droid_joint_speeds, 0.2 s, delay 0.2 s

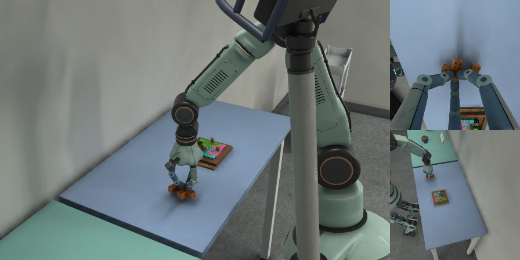R joints -34 9 122 -10 40 55, 304 213 854, 0 0 -100, 97 -23 0, 8, tips 0 -12 146, 11 6 146, -10 5 146. Torso joints 158. Base. Camera -441 904 1608, 63 -61 -49, -70 -72 0

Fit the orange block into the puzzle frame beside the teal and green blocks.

[-0.01, -0.07, -0.04, 0.01, 0.10, -0.01, 1.00, 0.000, 0.000, 0.000, 0.000, 0.000, 0.000, 0.000, 0.000, 0.000, 0.000, 0.000, 0.000, 0.00]
